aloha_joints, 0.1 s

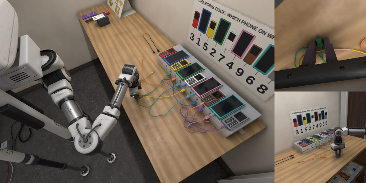R joints 88 80 -95 133 80 -93 -115, 567 -121 14, 0 0 -100, 34 94 0, 20. Torso joints 607. Base. Camera 458 -583 737, 15 55 -82, 89 -44 -13
[1.533, 1.394, -1.650, 2.320, 1.388, -1.632, -2.008, 0.18, 0.607, 0.000, 0.000, 0.000]

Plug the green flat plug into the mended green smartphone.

[1.535, 1.393, -1.653, 2.320, 1.385, -1.630, -2.009, 0.00, 0.607, 0.000, 0.000, 0.000]
